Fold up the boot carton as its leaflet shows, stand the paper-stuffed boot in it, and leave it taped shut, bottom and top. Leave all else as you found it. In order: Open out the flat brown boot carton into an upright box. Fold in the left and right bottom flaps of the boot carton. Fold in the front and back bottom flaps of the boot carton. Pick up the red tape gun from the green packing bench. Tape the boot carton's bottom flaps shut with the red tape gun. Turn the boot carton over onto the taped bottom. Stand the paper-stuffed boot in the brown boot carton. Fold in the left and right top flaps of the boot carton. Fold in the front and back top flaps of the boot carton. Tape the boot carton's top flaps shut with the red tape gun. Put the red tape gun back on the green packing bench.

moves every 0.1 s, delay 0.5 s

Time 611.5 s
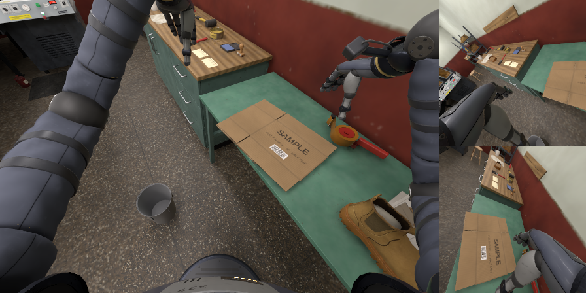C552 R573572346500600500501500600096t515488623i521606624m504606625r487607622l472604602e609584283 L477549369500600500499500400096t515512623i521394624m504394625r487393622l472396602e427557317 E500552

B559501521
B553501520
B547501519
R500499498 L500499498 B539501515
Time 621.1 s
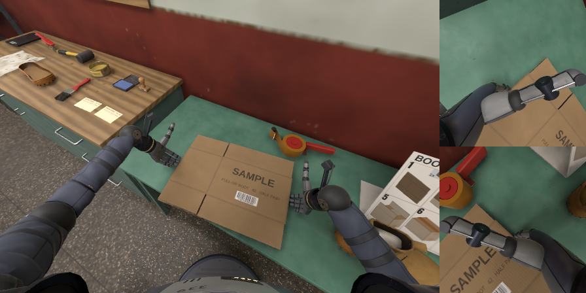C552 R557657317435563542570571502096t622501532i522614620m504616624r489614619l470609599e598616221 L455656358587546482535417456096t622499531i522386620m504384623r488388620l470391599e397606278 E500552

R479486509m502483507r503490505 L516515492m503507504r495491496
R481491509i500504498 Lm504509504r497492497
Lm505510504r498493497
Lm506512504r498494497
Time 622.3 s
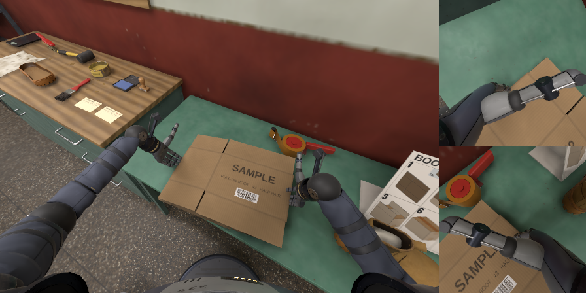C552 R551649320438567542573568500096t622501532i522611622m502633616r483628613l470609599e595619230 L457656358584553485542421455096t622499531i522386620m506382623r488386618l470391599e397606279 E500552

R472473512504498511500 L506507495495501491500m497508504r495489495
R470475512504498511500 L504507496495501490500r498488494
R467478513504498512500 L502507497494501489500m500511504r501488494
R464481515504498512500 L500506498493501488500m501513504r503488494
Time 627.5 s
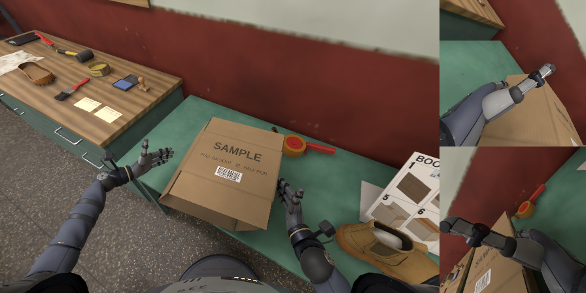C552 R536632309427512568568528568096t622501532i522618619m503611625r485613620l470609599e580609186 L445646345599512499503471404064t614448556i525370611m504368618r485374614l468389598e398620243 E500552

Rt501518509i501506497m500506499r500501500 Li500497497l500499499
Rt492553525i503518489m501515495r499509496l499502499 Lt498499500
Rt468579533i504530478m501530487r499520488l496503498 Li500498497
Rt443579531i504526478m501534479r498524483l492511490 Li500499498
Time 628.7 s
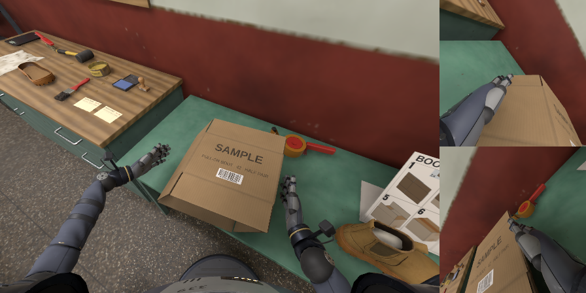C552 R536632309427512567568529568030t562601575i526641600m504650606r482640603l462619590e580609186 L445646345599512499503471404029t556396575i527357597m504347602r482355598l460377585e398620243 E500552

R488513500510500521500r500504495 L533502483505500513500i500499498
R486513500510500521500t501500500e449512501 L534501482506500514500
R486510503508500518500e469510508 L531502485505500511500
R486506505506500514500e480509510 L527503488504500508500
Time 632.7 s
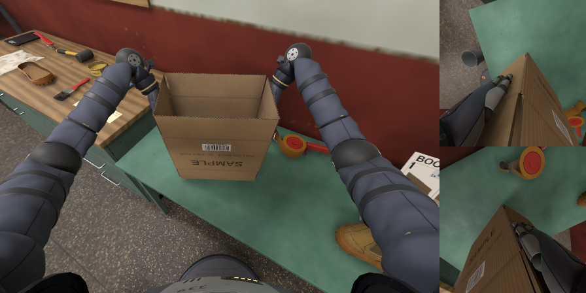C552 R520603371410543493543586473032t557603575i528645595m505656599r482648594l459627580e575582306 L467604364590542488543413523030t554396574i527355595m504345601r482354597l460377585e405580303 E500552

R526481494507502502500i500505494r500503497e533497487 L476480498507500498500t500498497i501498498m501500500r500499498e474490490
R515465487515501499500i500506493m499509493r500509493e539495483 L484464496515500500500t497496497i501497496m501495495r501495495e468484487
R506453482520500497500t501499500m499514488r500511491e538493482 L492452493520500502500t500498498i501496496m501494494r501494493l500501500e470484486
R503450481521500496500i501505495m499513489r500508492 L497449492521500502500t500498497m500495495l500501501
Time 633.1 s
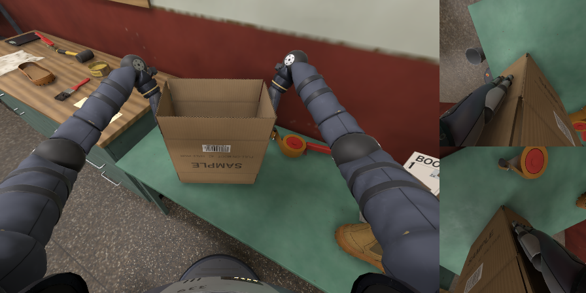C552 R522608372409541491542586471025t555603575i527638603m505648608r483639603l458626581e575581307 L465608365591540485542413527029t555398578i526359599m504349605r482359602l460377586e406580304 E500552

R502450482521500496500t500500501i501504495m500509491 L498449493522500502500r500497496l500501501
R502450484522500496500m500506494r500503497 L497451495522500502500t499499499r500496496
R501450484522500496500t499501500i500503496 L498450495522500502500t499499499
R501450483521500497500i500503496 L498450494522500503500
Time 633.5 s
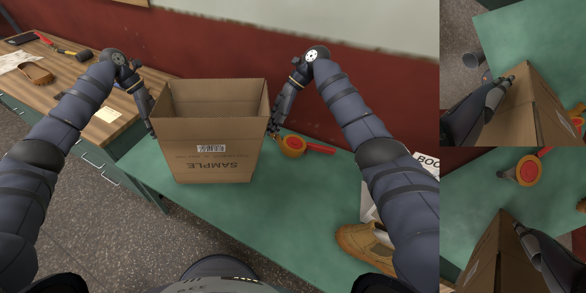C552 R531600369408539496539590480018t556604574i526638604m505637617r483636606l459625583e589579301 L456600365591539489540410517028t556398578i526359600m504351607r482362605l460376584e396576299 E500552

R501465487515499498500r500501498 L498465494515500502500t501500499r500497496
R501486494507499499500t501500500 L499485497506500500500
R500498500r500500499
Rr500499501 Lt499500500r499497496
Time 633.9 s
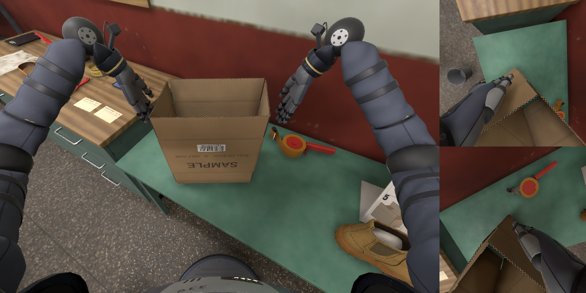C552 R532579363411544510545589509028t556603575i526640601m504652603r482645598l459625583e600575296 L455579363590544503544411487030t556396575i527356597m504346602r483359602l460377585e387571295 E500552

L500501501500500500500t499500500
Rt499500500
hold
Lr500498498
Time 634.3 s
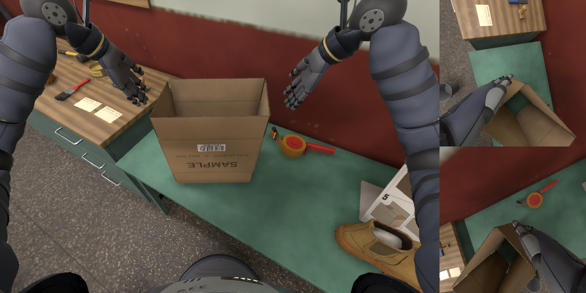C552 R533564358413544520549583529028t556604574i526640601m504654602r482646597l459625583e604572295 L454564361589544513546417468030t556396575i527356597m504346602r483357600l460377585e383567294 E500552

R501500500 Lr500498497
hold
L500500500
Lr500501500
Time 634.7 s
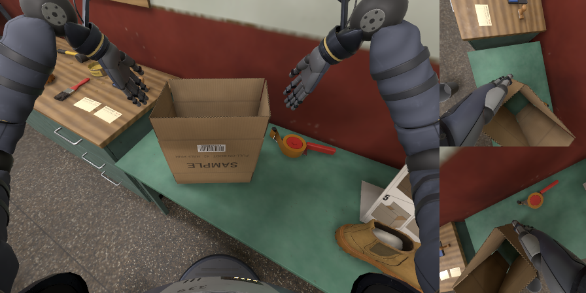C552 R533564358413544520548583529028t556604574i526640601m504654602r482645597l459625583e604572294 L454564361589544513546417468030t555396574i527356597m504346602r482356599l460377585e383567293 E500552

R495499501 L504499499r500501501
R481498506500498500500 L515498498500498500500
R469498509500496500500 L526498497500496500500
R463498508500496500500 L532498498500496500500
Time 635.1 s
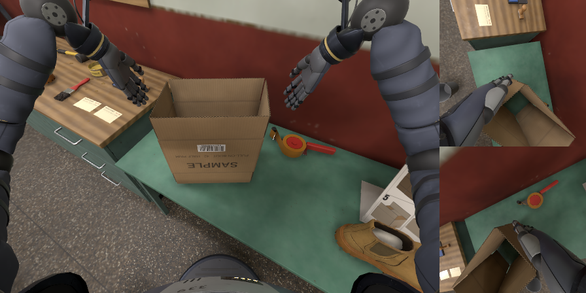C552 R533564358413544520548583528028t555604574i526640601m504654602r482645597l459625583e605572294 L454564361589544513546417468030t555396574i527356597m504346602r482355597l460377585e383567293 E500552

R462500504 L535500499500497500500
R463504500500499500500 L536504500
R465511499 L535510500
R469520499i500502498 L531519500m500500499l500501501
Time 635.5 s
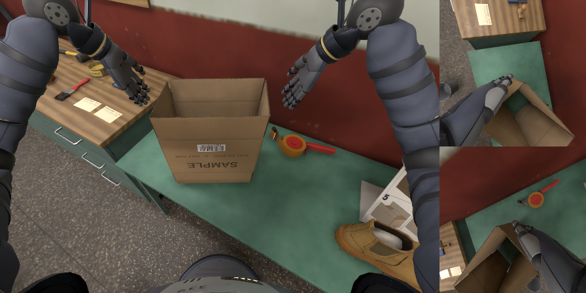C552 R530564359412544519548583529028t555604574i526640601m504654602r482645597l459625583e602571297 L457564361589544514546417469030t555396574i527356597m504346602r482355597l460377585e384567294 E500552

R474529499i499502497m499497503 L526528501m500502502e509513502
R480535500i500503496m497496504 L520535502
R485540501 L514539503r501502503
R493542501i500502498m495497504e504522489 L506542502m499501502
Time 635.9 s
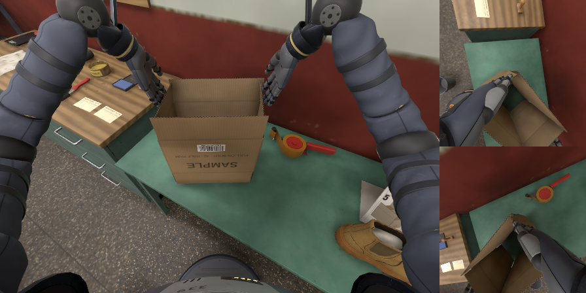C552 R514564361412545515547583531030t555604574i527642599m505654601r482645597l459625583e592571304 L471564360588545518548417471030t555396574i527356597m504346602r482354596l460376584e392567300 E500552

R501541501m494497504 L498541502m497501502r500500501
R512536501i500502497m494497503 L488536501m497502502r500500499
R520529500i500502498m496500500 L480530499m496500499
R526521500i500500499 L474521499r500499499
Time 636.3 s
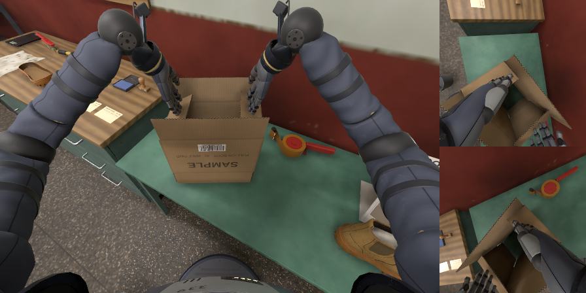C552 R504574361413546515549581532030t555604574i526642599m508655600r483645597l459625583e586576306 L481574361587546518549418470030t555396574i527356597m506346601r483355597l460377585e397571303 E500552

R526514500i500499501r499502498 L475514499r499498498
R517507501m500502498r499503497 L483507500m498497496r499498497
Rm500503497r499503496 Lr499499499
Rm501503497 Lm497495494
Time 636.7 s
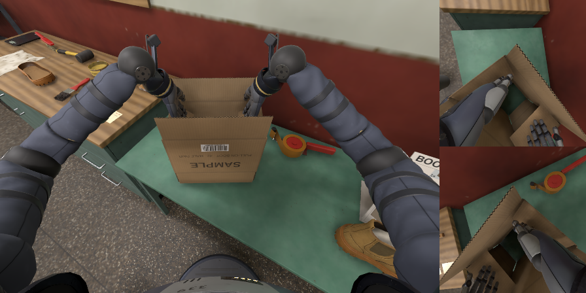C552 R503589361412545515547582531029t555604574i527644597m503651604r483644598l459625583e589583300 L482589360588545518548418470029t555396574i527356597m506349605r483356599l460377585e395579298 E500552

Lm497493492
Rm502502497r498505494 Lm497492491
Rm502501499 Lm497491490r500501500
Rm502501498r498506493
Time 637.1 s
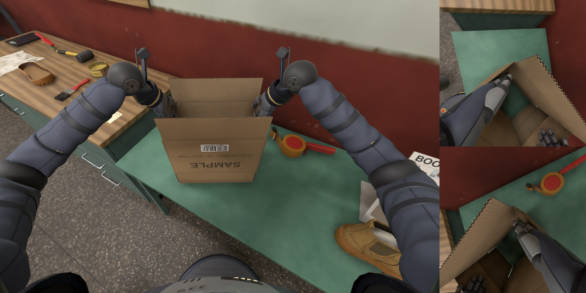C552 R511595361411544514546583531028t555604574i526644596m502650605r483643599l459625583e594586295 L474594360588544517547417469027t555396574i527356597m505352607r483356599l460377585e389581293 E500552

Rr498505494 Lm498492490
Rm501501498
Rm501503497r499504495 Lm498494491r500499499
Rr499503495 Lm498494492r500498498
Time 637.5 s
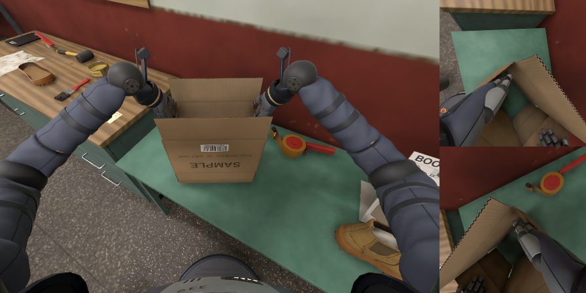C552 R511595361411544515546583531030t555604574i526644597m503653603r483642600l459625583e594586295 L474594360588544517547417470028t555396574i527356597m504351607r482354597l460377585e389581293 E500552

Rm501503496
hold
Rm500503496r499501498 Lm498494492
Rm499505494r500500499 Lm498494491
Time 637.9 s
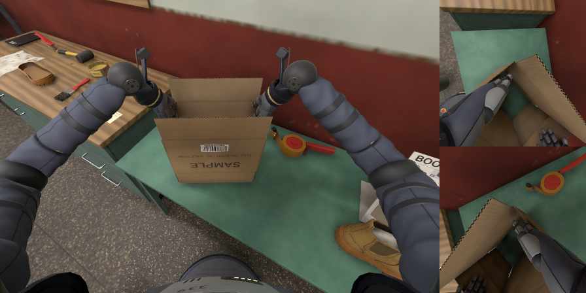C552 R511595361411543515546583531029t555604574i526644597m504651604r482646596l459625583e594586295 L474594360588544517547417470030t555396574i527356597m504347602r482357599l460377585e389581293 E500552

Rm499506493r501500500
Rm498506492 Lm499497494
Rm498507492r500501498 Lm499497495
Rm498507491 Lm499498496
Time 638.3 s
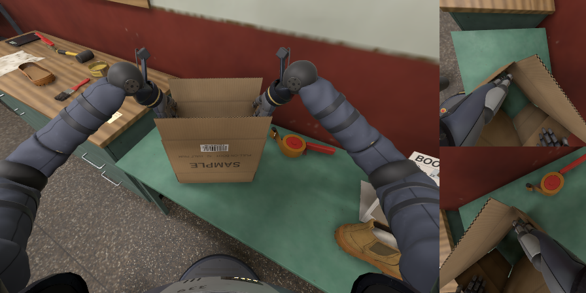C552 R511595361411544514546583531028t555604574i526644597m506650606r482647595l459625583e594586295 L474594360588544517547417470031t555396574i527356597m504345601r482355598l460377585e389581293 E500552

R501499501 L497500501m499498496r500497497
R485490501r500501498 L513491502m499498496r500496496
R472477500m499505493r500502497l500499501 L526477502m500498495
R474464499m499504495l501500500 L525464501m501497493r500501500e519483523
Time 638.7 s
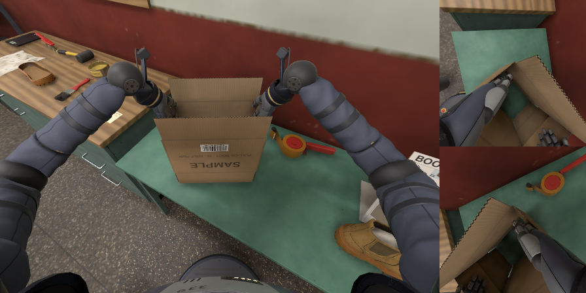C552 R511595361411543514546583531029t555604574i526644597m505651605r482645598l459625583e594586295 L474595360588544517547417470031t555396574i527356597m504344598r482357599l460377585e389581293 E500552

R484456499m500502496r500503497l500499500 L516456500m501497495r500500499e513476520
R493451499m501499501l500499501 L507452499m501501500r500501501
R498450499m501497504r500503497e492470515 L502450499m501503505
R500450500m501497504r500502497e494468513 L500450500
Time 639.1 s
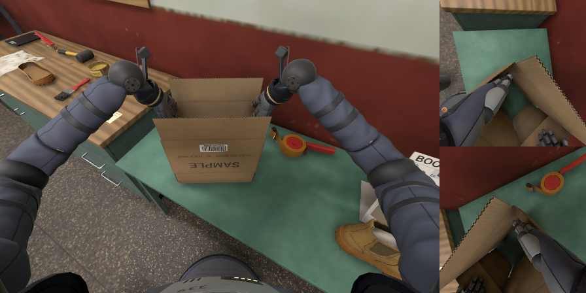C552 R509593361411544515546583531030t555604574i526644597m504654602r482643600l459625583e593586297 L476593360588544518548417471030t555396574i527356597m503346601r482354596l460377585e391581294 E500552

R500450500 L501450500
R500450500 L501450500
R500457500r500501498 L500457500m500501501
R499475499r500501498 L500475500
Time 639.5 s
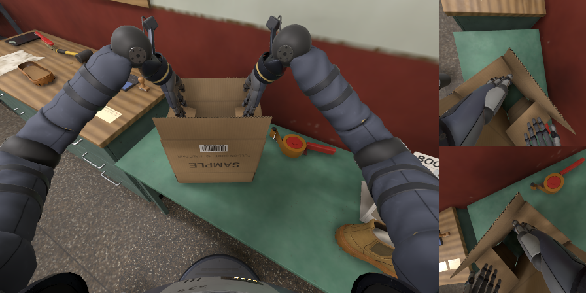C552 R501575361412544515547583531031t555604574i526644597m504657598r482645598l460623584e585577305 L484576360588544518548417471032t555396574i527356597m504343596r482354596l460377585e398572303 E500552

hold
L500500500
hold
hold
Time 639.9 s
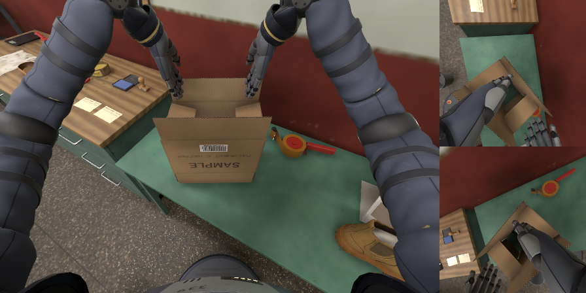C552 R501554361412544515547583531030t555604574i526644597m504654602r483644599l460623585e581563310 L484554360588545518548417471030t555396574i527356597m504346601r483355597l460377585e402560308 E500552

hold
R500500500
R500501501
hold
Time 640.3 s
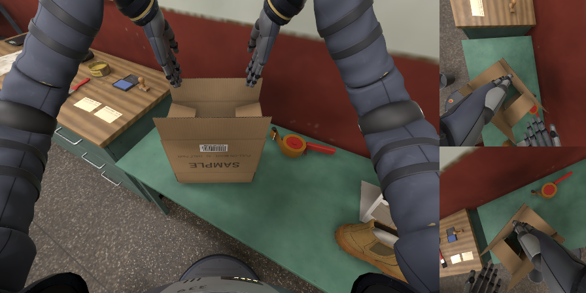C552 R501548360412544515547583531030t555604574i526644597m504654602r483642601l460623585e580559312 L484548360588544517548417471030t555396574i527356597m504347602r483355597l460377585e404556310 E500552

hold
hold
hold
Lt506503502i499503503m500501501
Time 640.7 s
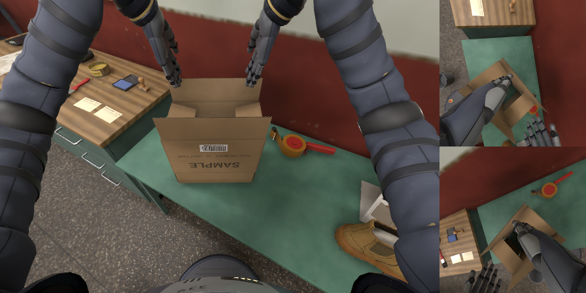C552 R501548361412544515547583531030t555604574i526644597m504654602r483642601l460623585e580559312 L484548360588544518548417471030t555396574i527356597m504347602r483355597l460377585e403556310 E500552

Lt521524515i498512512m500508508r500504504l500500501
Lt519553533i496522518m500522516r502514512l502503504
Lt493579544i496529520m500535519r503520516l506507509
Lt448590535i497521513m499532514r504527517l509514513
Lt447565517m499521507r503522512l509515512
Lt461531503i499508504m500512502r502517507
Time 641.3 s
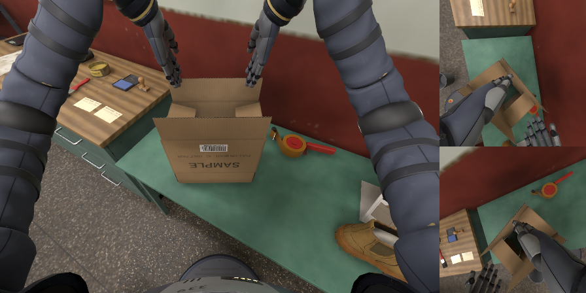C552 R501548361412544515547583531030t555604574i526644597m504654602r483642601l460623585e580559312 L484548360588544518548417471030t556397575i527357598m504347602r483355597l460377585e403556309 E500552

Lt487515497l503505504
Lt492507498l501501501
hold
R500499494501497500500 L499502503503508503500
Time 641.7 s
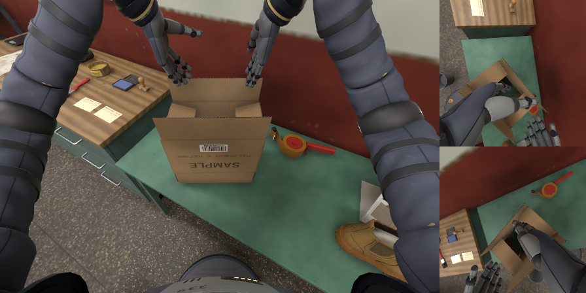C552 R501548361412544515547583531030t555604574i526644597m504654602r483642601l460623585e580559312 L484548360588544518548417471077t558475622i522386620m504381623r486376614l466385594e403556309 E500552

R500498487502493501500e508501497 L498504508507519506500
R499499482502491501500e514498495 L497506512510526508500t499500500l500501500
R499500480502490501500e514496495 L497506512511528509500
R498499480502489501500 L497506511511527509500l501501501
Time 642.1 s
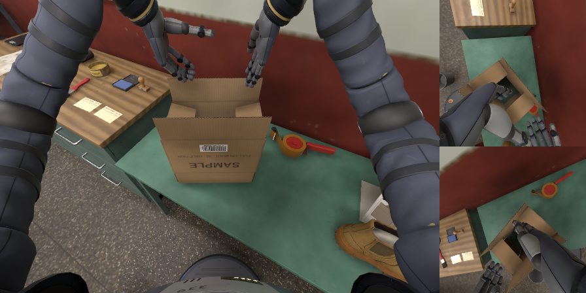C552 R501548361412544515547583531030t555604574i526644597m504654602r483642601l460623585e580559312 L484548360588544518548417471096t519511624i521394624m504393625r487393621l471395602e403556309 E500552

R498499481502489501500 L498505510510526509500l501501501
R498499481502490501500 L498505510510526509500
R498499481502490501500 L498505511510526509500l500499500
R497500480503489501500 L498506511511526509500
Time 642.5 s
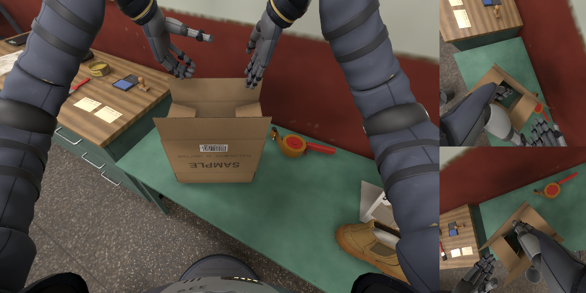C552 R500548356410543509543583536030t555604574i526644597m504654602r483642601l460623585e583559311 L483550363587550501544424453096t516512623i521394624m504393625r488393621l472396602e404556310 E500552

R496501480503489502500 L499506510511527508500
R496501480502489502500 L499506509510527508500
R496500480502488502500 L499505509510526509500
R496501480502488501500 L499505509511526509500
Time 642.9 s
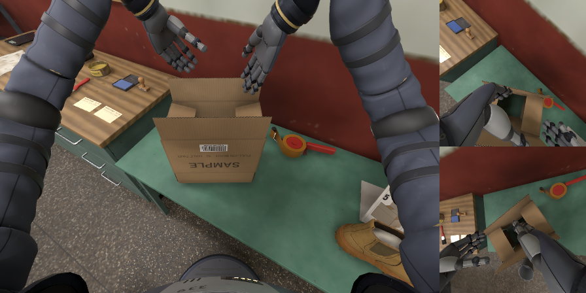C552 R499547347409542496536582545030t555604574i526644597m504654602r483642601l460623585e586560309 L482552367575562477529438427096t515512623i521394624m504393625r488393621l473397603e407553311 E500552

R496502480502488501500 L500506508511526509500
R495502479502488502500 L499506508511526509500
R495502479502488502500 L499506508511527509500
R494502479502488502500 L499505508510527508500
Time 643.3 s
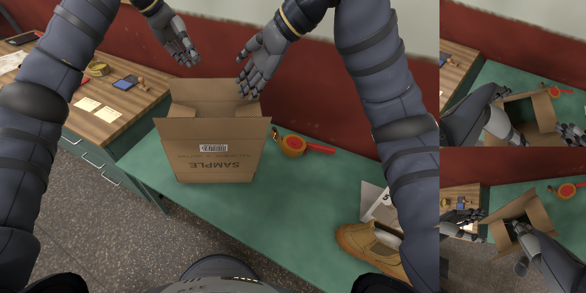C552 R498547338410540483526581553030t555604574i526644597m504654602r483642601l460623585e587563308 L480555371554575461503452412096t515512623i521394624m504393625r488393621l473397603e412550313 E500552

R494502479502488502500 L499506507510526508500
R494503479502487502500 L499507507510526509500e509492501
R493503478502487502500 L499507507511527509500
R493503478502487502500 L499506507511527509500
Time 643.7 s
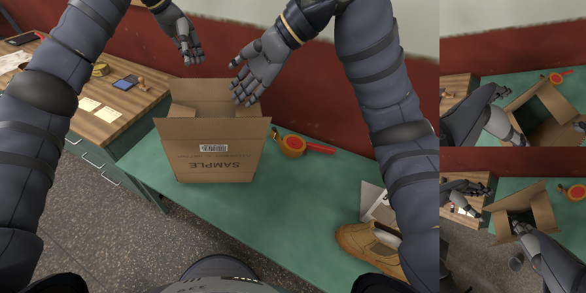C552 R496548329413539469514579559030t555604574i526644597m504654602r483642601l460623585e587566307 L479558374527587458474465410096t515512623i521394624m504393625r488393621l473397603e418547315 E500552

R493504477502486502500 L499507506511527509500
R495503484502490501500 L499504504508519506500
R497501493 L499502502503508503500
R499500499
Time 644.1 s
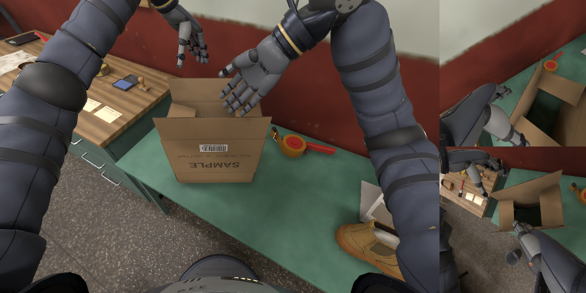C552 R494549319419538455501577563030t555604574i526644597m504654602r483642601l460623585e586569307 L477562378500594466444472422096t515512623i521394624m504393625r488393621l473397603e423544316 E500552

L500500500500500500500
hold
R499513501 L499513498
R496532502500501500500 L498531497500501500500
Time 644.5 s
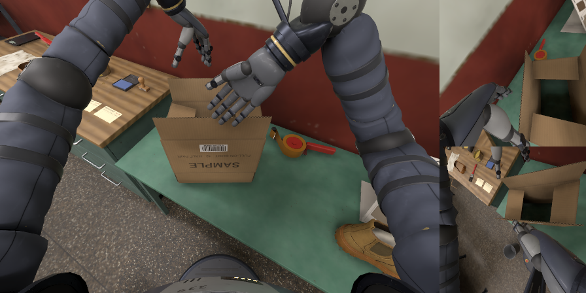C552 R491551310428537442488575565030t555604574i526644597m504654602r483642601l460623585e584572307 L476564381480597484422474442096t515512623i521394624m504393625r488393621l473397603e426543317 E500552

R495537506 L497537495
R496529513 L498529491499501501500
R497517520500501500500 L500516486498500502500
R499508525 L501505481497500503500
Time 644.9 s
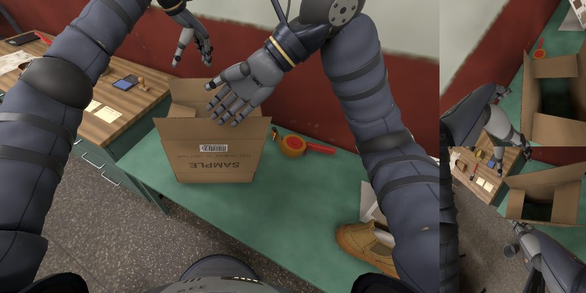C552 R491551310428538442487575565030t555604574i526644597m504654602r483642601l460623585e583572307 L476565381479597485422474443096t515512623i521394624m504393625r488393621l473397603e426542317 E500552

R500504528 L502500478496500505500e494499498
R500507529 L503502477495500507500e497497499
R500507522i503503496 L503503482496501506500
R500504512i503504496m503504496 Li503506503
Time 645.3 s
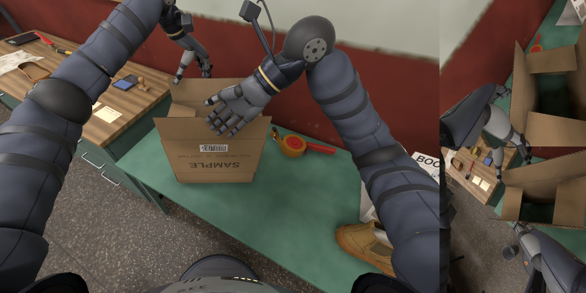C552 R489564314427538442488575565030t555604574i526643597m504654602r483642601l460623585e585580303 L475578378478596484421473445096t515512623i521394624m504393625r488393621l473397603e421552316 E500552

Ri503505495m503505495 Li505507503
Ri503505494m504506494 Li505508503
R500501503m504507493 Li506509504
R501507509i503505493m505508492 L501507491497502501500i507510504
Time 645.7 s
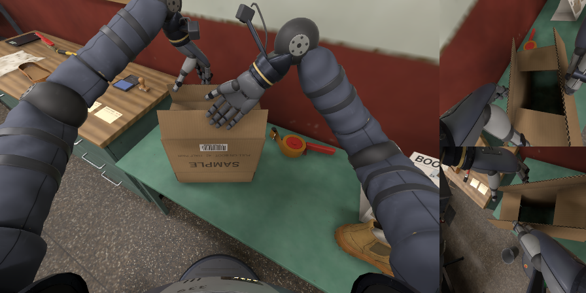C552 R489567325427537442488576564025t555604574i525640601m502648608r483642601l460623585e583580305 L475579370471593480425464445096t515512623i516389622m504393625r488393621l473397603e419552316 E500552

R501515516i503506492m505508491 L501514483497502502500i507511504
R500522518i502506492m506510488 L501521480498502501500i508511504
R498524516i500503496m505513484 L499527482500502498500i508510504
R498520512i499502498r499503497 L497528486502502494500i508510504
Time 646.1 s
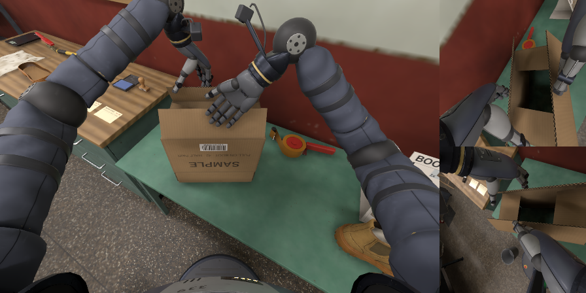C552 R489568326427537443488576564025t555604574i526641601m502647608r483643601l460623585e583580305 L476579369470593480425464445096t515512623i516390622m504393625r488393621l473397603e419552315 E500552

R499514507m500511485r500504495 L496527489504502491500i508510503
R499498500i499501498m498507491 L496508496503501493500i507508503
R498479495m497502498r500507492 L497484503i504506502
R499466495i499499501m497499501r499506492 L499467506i503503501
